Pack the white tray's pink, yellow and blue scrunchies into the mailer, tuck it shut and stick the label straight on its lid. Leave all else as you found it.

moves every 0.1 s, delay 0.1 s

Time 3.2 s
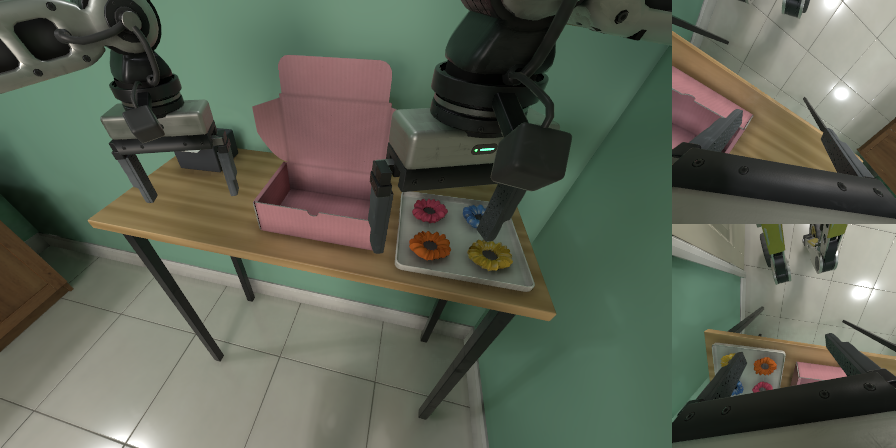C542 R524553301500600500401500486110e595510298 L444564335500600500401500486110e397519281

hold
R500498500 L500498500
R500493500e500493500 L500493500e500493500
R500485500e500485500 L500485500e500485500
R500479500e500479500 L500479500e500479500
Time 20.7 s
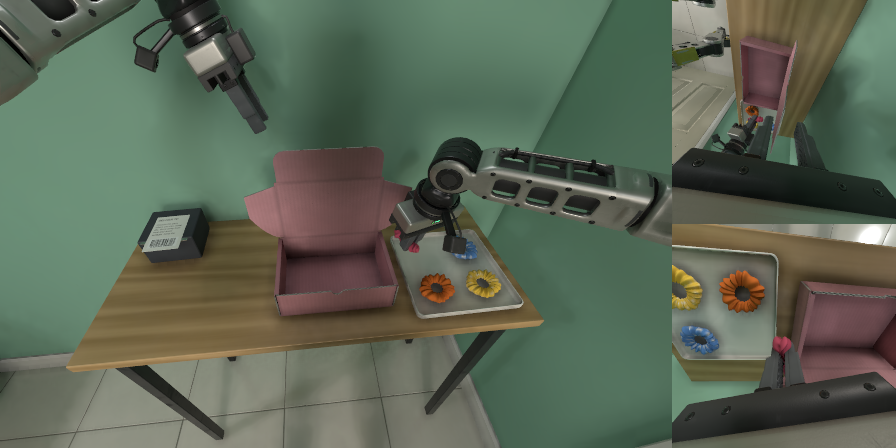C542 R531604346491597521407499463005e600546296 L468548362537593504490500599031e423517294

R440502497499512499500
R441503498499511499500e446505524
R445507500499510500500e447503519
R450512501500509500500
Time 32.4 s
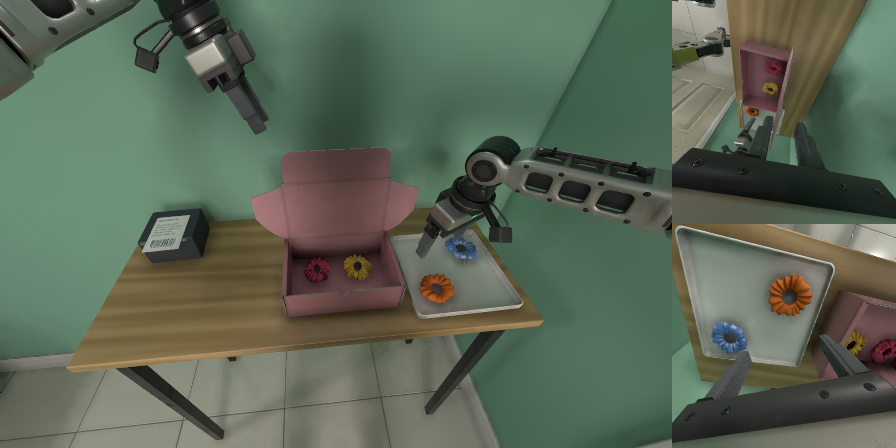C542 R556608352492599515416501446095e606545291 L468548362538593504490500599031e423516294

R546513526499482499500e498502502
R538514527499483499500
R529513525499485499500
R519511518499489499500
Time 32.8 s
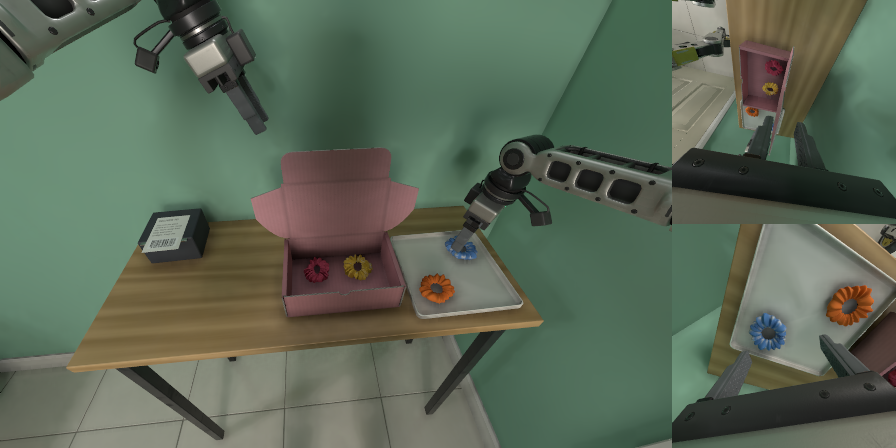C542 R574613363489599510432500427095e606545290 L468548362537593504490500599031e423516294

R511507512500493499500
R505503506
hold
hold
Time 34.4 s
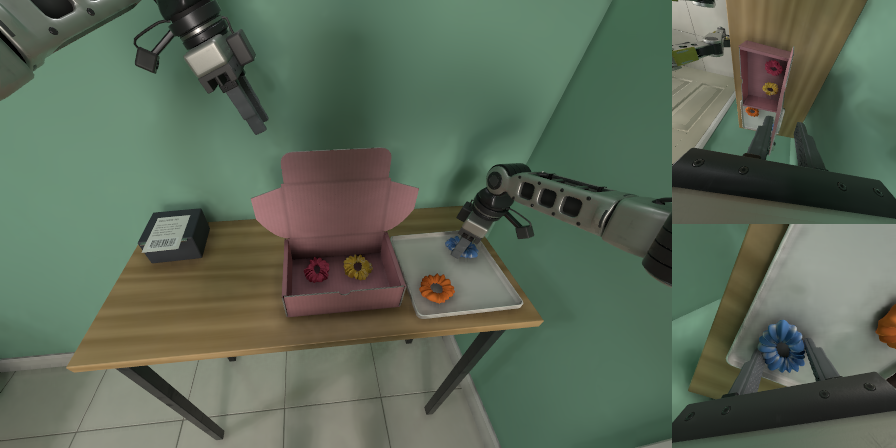C542 R577631369489599509438500421055e595554297 L468548362537593504490500599031e423516294

R500500499500500500490
R500500499500500500490
R501500500500500500490
R500499500500500500491
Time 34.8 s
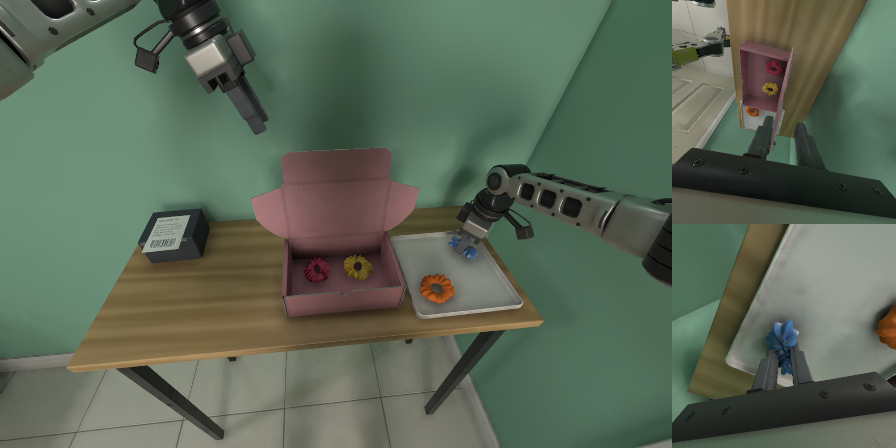C542 R577631369489599509438500421018e595554297 L468548362537593504490500599031e423516294

R500496500500500500490
R500491500500500500490
R501482500500500500493
R501474499
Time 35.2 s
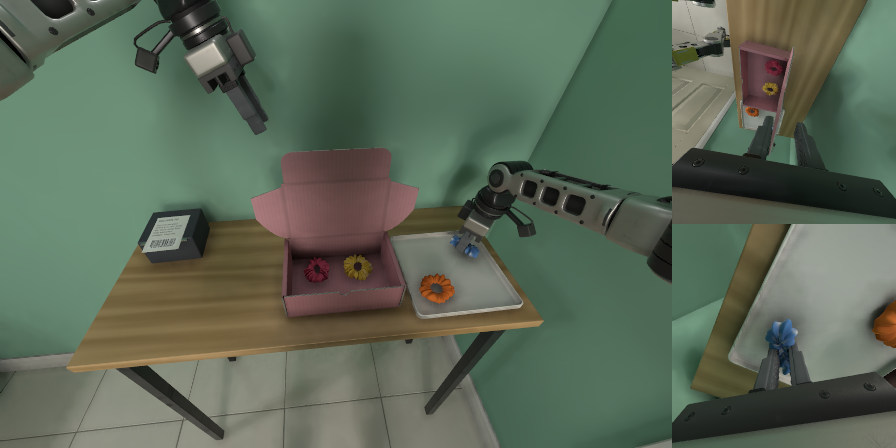C542 R577628369489599509438500421005e596553297 L468548362537593504490500599031e423516294

R502470499e510484498
R501470499
R501477499
R501486499
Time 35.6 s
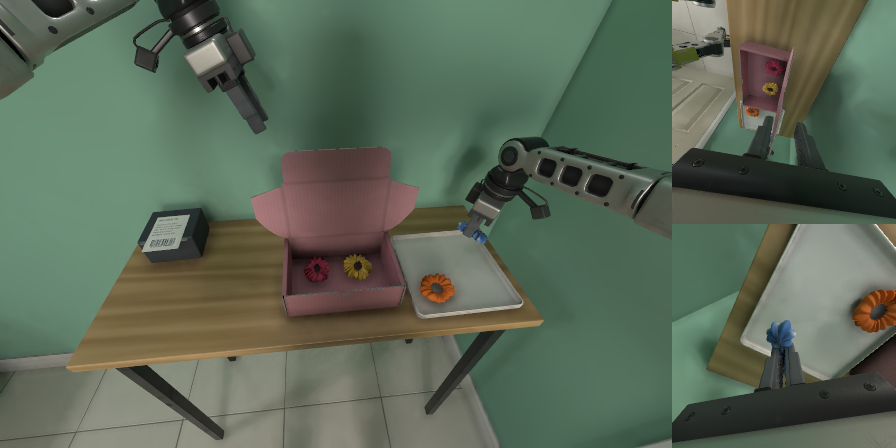C542 R577615369489599509438500421006e600547295 L468548362537593504490500599031e423516294

R501494500
hold
hold
hold
R496497494500503500500
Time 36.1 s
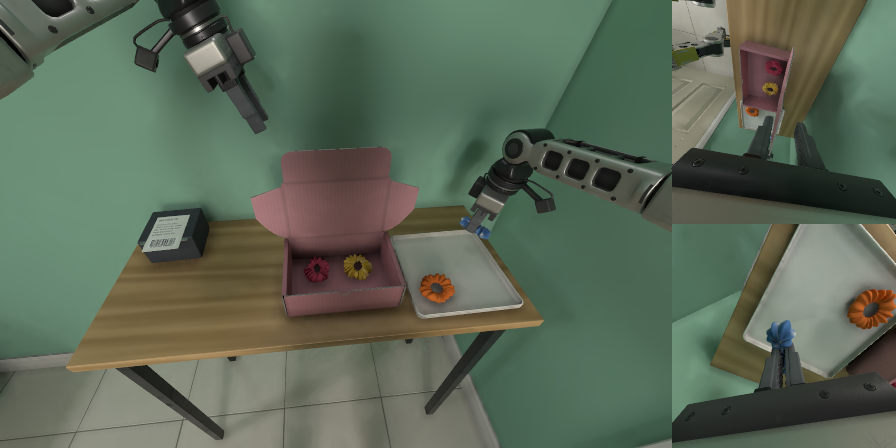C542 R578613369489599509438500421006e601546295 L468548362537593504490500599031e423516294

R490493487501506500500
R481488477501511501500
R471486470501515501500
R462486468501517501500
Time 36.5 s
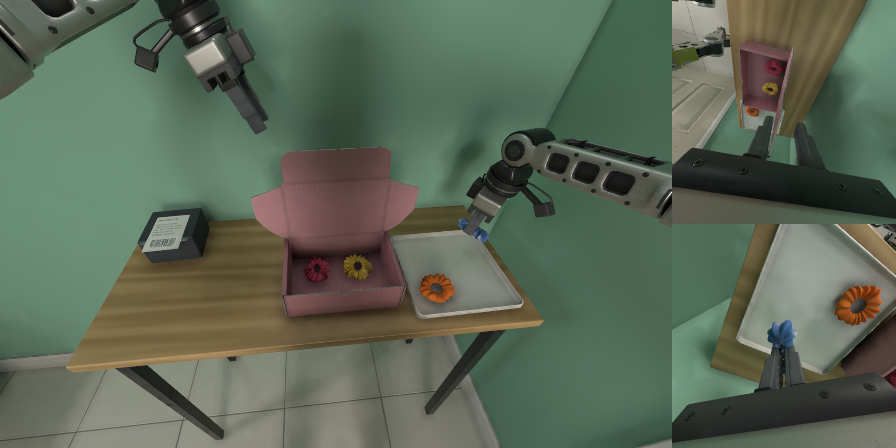C542 R573610363490599511431500427006e605544291 L468548362537593504490500599031e423516294

R455487470501518501500
R450491474501518501500
R446495477501518501500e487500514
R443498480501517501500
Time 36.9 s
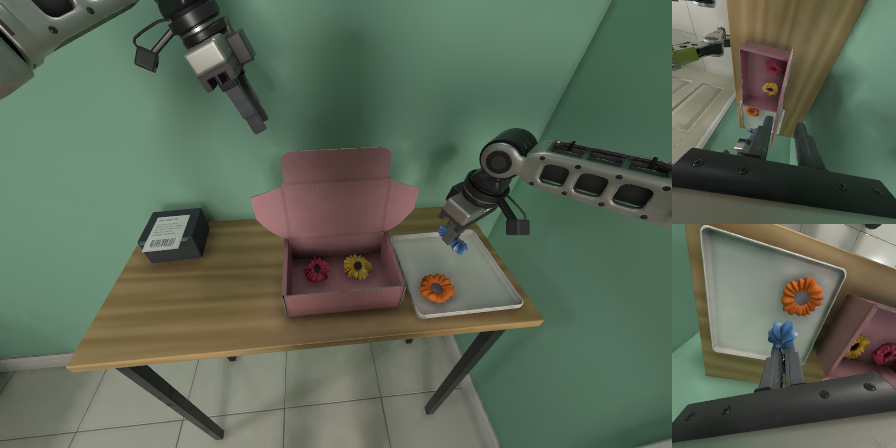C542 R555605351492598515415501447006e608544289 L468548362537593504490500599031e423516294

R443499483501516501500
R443501485501515501500
R443503487501515501500
R445507488500513501500
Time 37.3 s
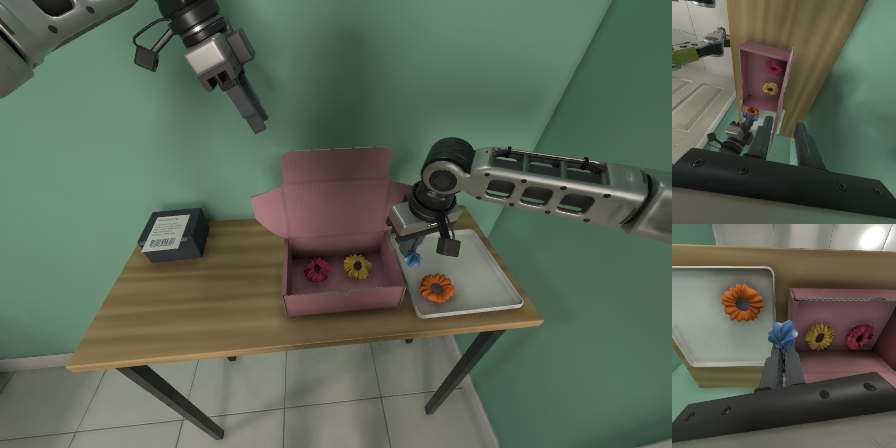C542 R531604343495598519405501468005e597546299 L468548362537593504490500599031e423516294

R449511490500512501500e460510519
R458518493501510501500e463511514
R467524496501507500500e469514508
R477532498500504500500e476517503
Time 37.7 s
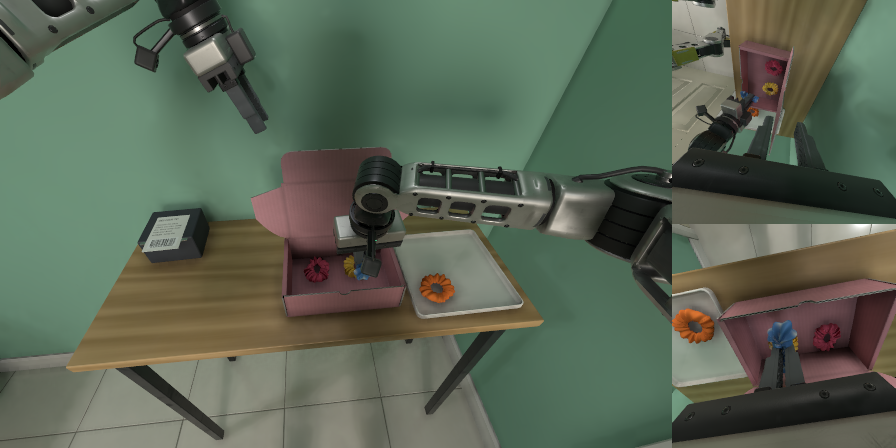C542 R509609339497598520401500486005e580551307 L468548362537593504490500599031e423516294

R484536501500502501500e482517500
R491534503
R496528504
R499520503
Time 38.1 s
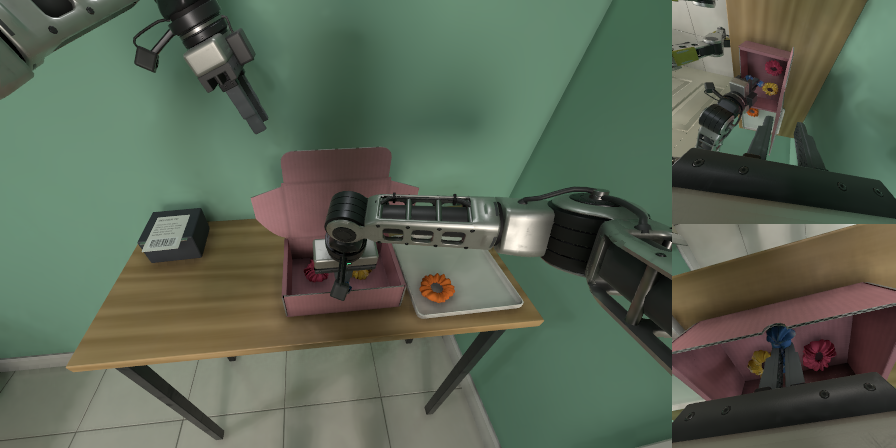C542 R501623339498598520401500490005e571558307 L468548362537593504490500599031e423516294

R499513502500500500540
R500506501500500500540
R500502501501500500540
R501500500501500500529
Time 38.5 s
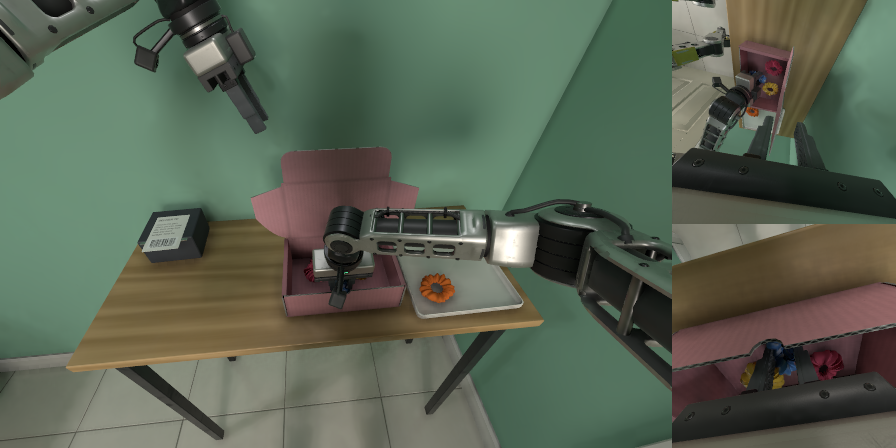C542 R501630340498598520401500490041e569561307 L468548362537593504490500599031e423516294

R500500500500500500500
hold
hold
hold
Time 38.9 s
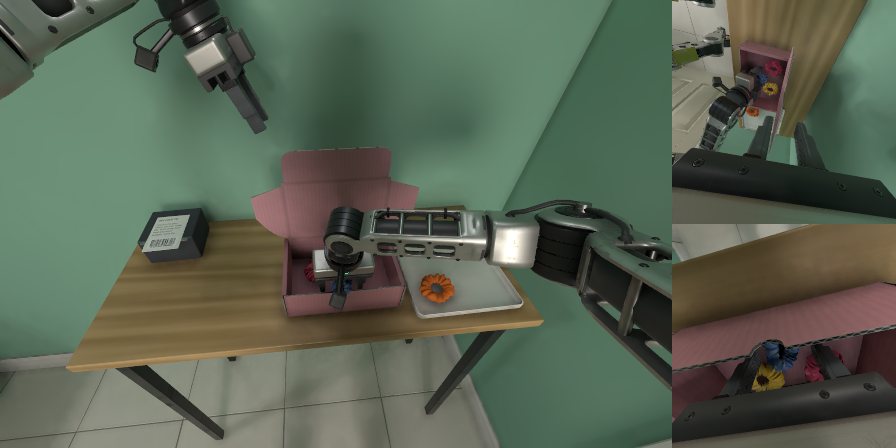C542 R501630340498598521401500490070e569561307 L468548362537593504490500599031e423516294

R500494500 L504503500499499500500
R501487499 L508507500
R502481498502500500500 L513514500499500500500
R503478495504500500500 L516520500
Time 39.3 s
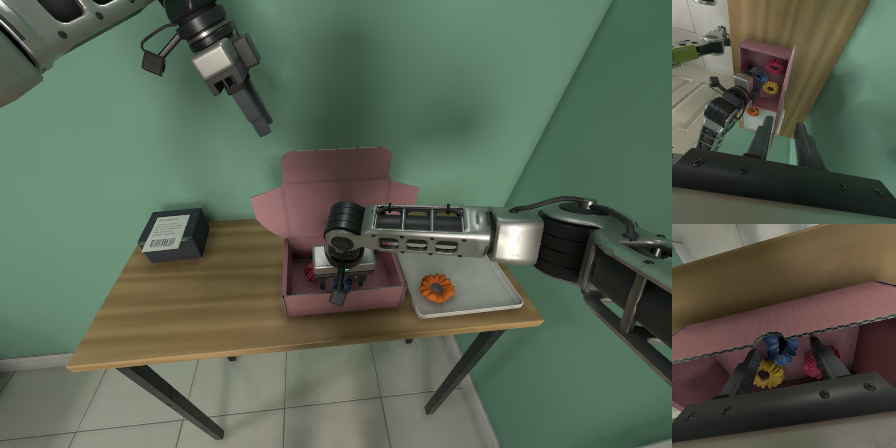C542 R501626340498598521401500490070e570560307 L470550362537593504489501599031e424516294

R504482490507500501500 L515523500
R506488486510500501500 L512523500
R506493485510500501500 L509521501
R505495486507500501500 L507517501
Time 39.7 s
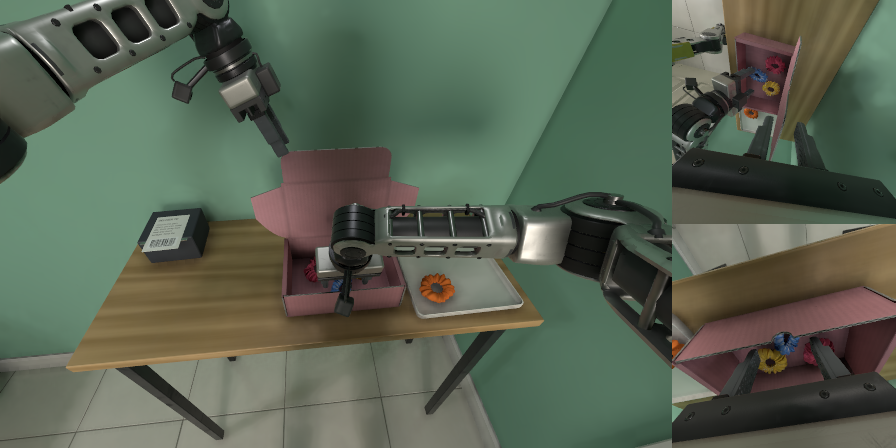C542 R503619335497594533401500490070e575558306 L476559362537593503489501599031e426521296

R503498490504500501500e506498498 L506515501
R502500494 L505514500
L504512500
R500501499 L503508500
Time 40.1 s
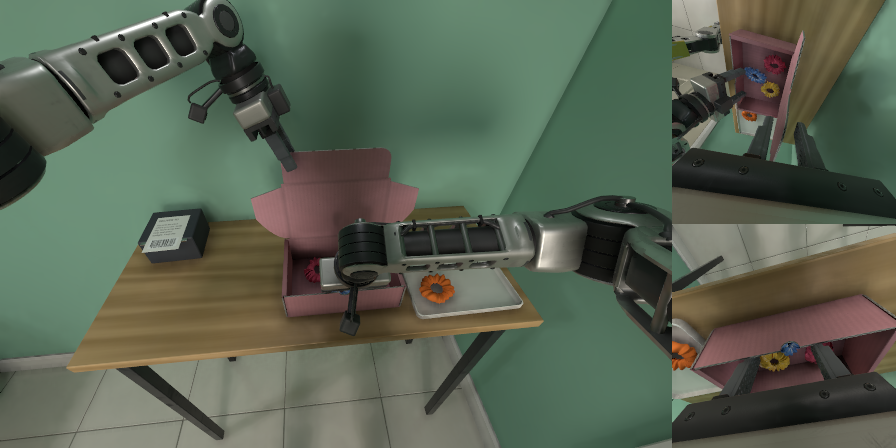C542 R505619331496593538401499490070e578558305 L479566362537593503490501599031e426525296

L502504500
hold
hold
L500500500500500500470
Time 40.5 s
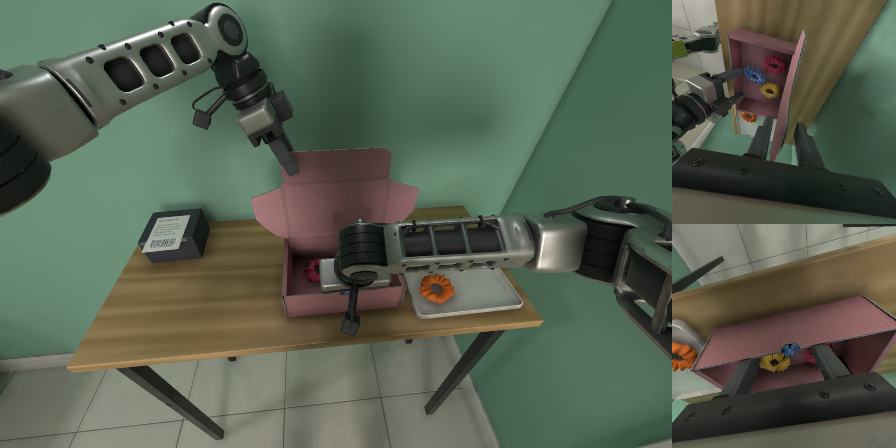C542 R505619331496593537401500490070e578558305 L479568362537593503489501599031e426526296

hold
hold
hold
hold
hold
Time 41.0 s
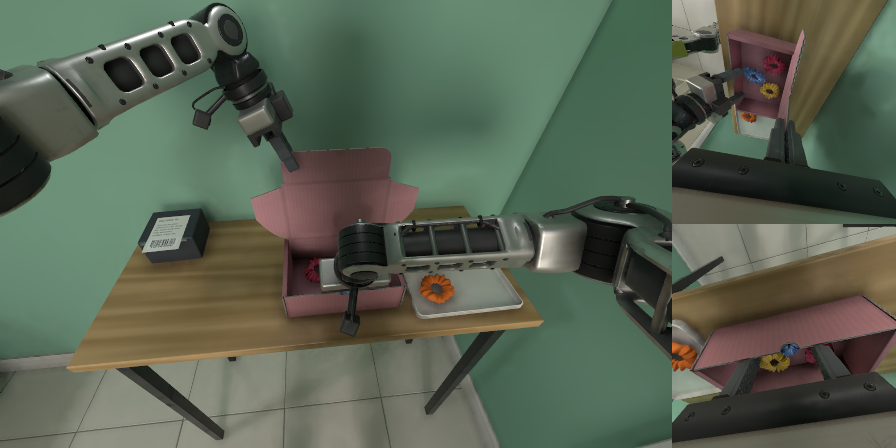C542 R504619331496593537401500490070e578558305 L479568362537593503490501599002e426526296

L500500500502500500500
L500500499505500501500
L500500497510500501500
L500501495514500502500e470496489
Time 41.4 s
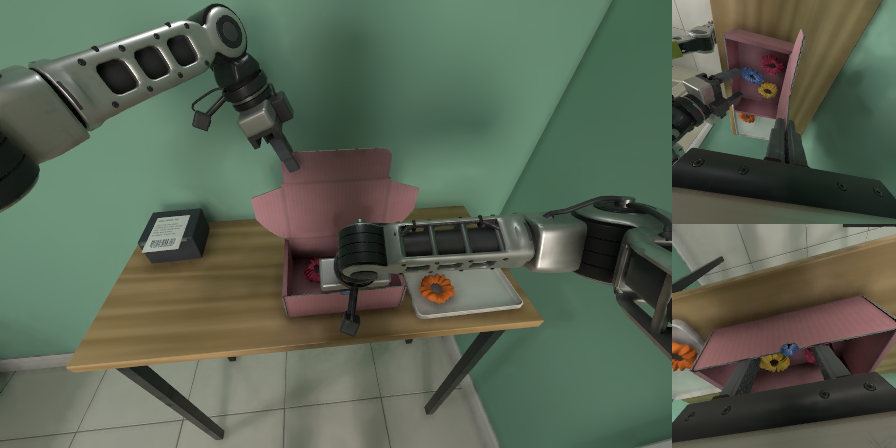C542 R504619331496593537401500490070e578558305 L480568362537593508490496599002e424526296

L500501494517500502500e469495488
L500501494518500502500
L500502495518500502500
L500502496519500503500
